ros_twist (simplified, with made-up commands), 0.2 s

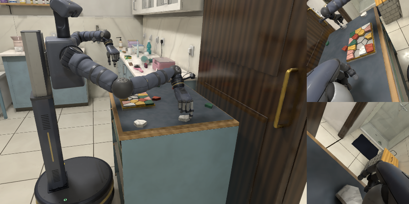R 548 -536 887, 0 -2 -100, -2 -100 2, 46, tips 15 5 125, 15 88 126, 6 44 74, -10 40 66, -22 39 59. L 360 165 1024, 0 0 -100, -22 97 0, 40, tips 15 -9 125, 15 -85 126, 7 -44 74, -10 -41 66, -21 -39 60. Base. Camera -26 -1372 1334, 40 84 -36, 91 -42 1

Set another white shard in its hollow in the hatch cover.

right_twist: {linear: {x: 0.001, y: -0.001, z: -0.053}, angular: {x: 0.00, y: 0.00, z: 0.00}}
right_gripper: {position: 0.041}
right_thumb: {thumb_x: 0.000, thumb_y: 0.005, thumb_z: 0.000}
right_index: {index_x: 0.000, index_y: 0.000, index_z: 0.000}
right_middle: {middle_x: 0.000, middle_y: 0.000, middle_z: 0.000}
right_ring: {ring_x: 0.000, ring_y: 0.000, ring_z: 0.000}
right_little: {little_x: 0.000, little_y: 0.000, little_z: 0.000}
left_twist: {linear: {x: 0.000, y: 0.000, z: 0.000}, angular: {x: 0.00, y: 0.00, z: 0.00}}
left_gripper: {position: 0.040}
left_thumb: {thumb_x: 0.000, thumb_y: 0.000, thumb_z: 0.000}
left_index: {index_x: 0.000, index_y: 0.000, index_z: 0.000}
left_middle: {middle_x: 0.000, middle_y: 0.000, middle_z: 0.000}
left_ring: {ring_x: 0.000, ring_y: 0.000, ring_z: 0.000}
left_little: {little_x: 0.000, little_y: 0.000, little_z: 0.000}
cmd_vel: {linear: {x: 0.000, y: 0.000}, angular: {z: 0.00}}
